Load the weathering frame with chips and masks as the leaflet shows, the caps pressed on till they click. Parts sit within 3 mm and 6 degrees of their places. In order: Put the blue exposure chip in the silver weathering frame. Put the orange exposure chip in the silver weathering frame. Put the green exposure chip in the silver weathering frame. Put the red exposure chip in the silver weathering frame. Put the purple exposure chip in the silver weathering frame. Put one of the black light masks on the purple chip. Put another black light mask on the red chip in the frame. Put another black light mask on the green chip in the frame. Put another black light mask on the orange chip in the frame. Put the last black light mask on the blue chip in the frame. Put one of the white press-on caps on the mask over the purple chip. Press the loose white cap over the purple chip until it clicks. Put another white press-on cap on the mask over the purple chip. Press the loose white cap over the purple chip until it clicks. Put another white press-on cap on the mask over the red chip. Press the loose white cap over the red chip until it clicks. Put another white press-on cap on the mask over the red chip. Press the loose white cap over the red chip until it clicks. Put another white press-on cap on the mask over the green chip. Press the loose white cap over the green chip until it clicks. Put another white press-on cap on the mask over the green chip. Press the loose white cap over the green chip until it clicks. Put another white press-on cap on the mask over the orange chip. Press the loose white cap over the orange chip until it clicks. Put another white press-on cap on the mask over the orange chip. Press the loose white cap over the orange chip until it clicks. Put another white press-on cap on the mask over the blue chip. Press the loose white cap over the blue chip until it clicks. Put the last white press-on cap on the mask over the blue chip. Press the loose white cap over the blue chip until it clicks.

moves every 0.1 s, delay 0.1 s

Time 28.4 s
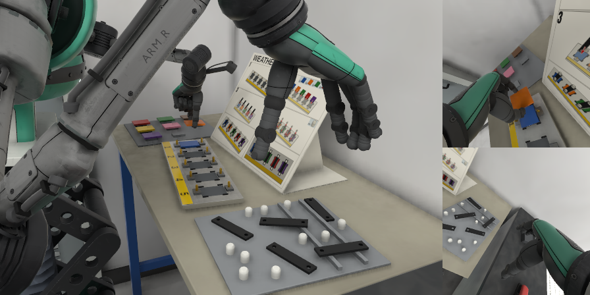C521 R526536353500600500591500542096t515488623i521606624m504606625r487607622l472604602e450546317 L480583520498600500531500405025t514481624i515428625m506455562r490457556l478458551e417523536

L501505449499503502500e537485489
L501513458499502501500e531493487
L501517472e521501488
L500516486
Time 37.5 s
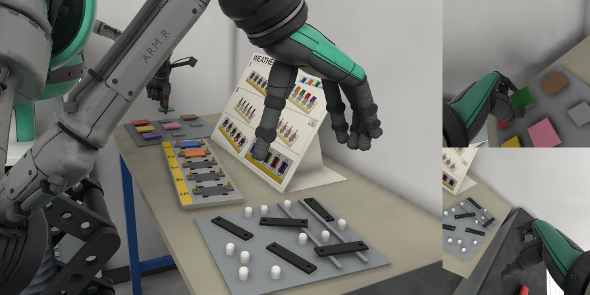C521 R526536353500600500591500542096t515488623i521606624m504606625r487607622l472604602e450546317 L451585579500600500527500404024t515481624i515428625m506456564r490459557l479460552e379504543

L508491482500519500500
L508496480500520500500
L508498479500520500500m500499500r500499499l500499499
L507499479500520500500
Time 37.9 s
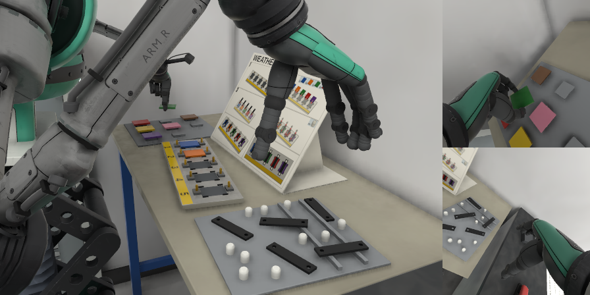C521 R526537353500600500591500542096t515488623i521606624m504606625r487607622l472604602e450546317 L454583571500600500500500400025t515481624i515428625m506455563r490458556l478459551e374502542

L507500480500520500500
L508500479500520500500
L508500479500519500500
L508500479499519500500
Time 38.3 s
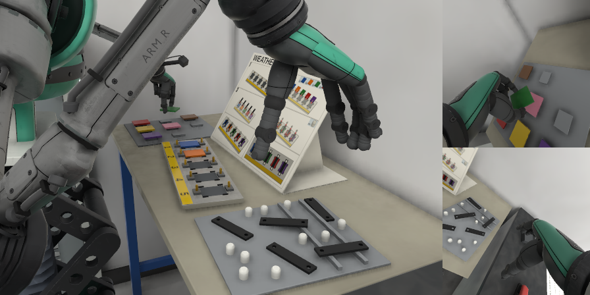C521 R526536353500600500591500542096t515488623i521606624m504606625r487607622l472604602e450546317 L457583563499600501472501404025t515481624i515428625m506455563r490458556l478458551e371501541

L508500479499520500500
L508499480500520500500
L508499480500520500500
L508500479500519500500
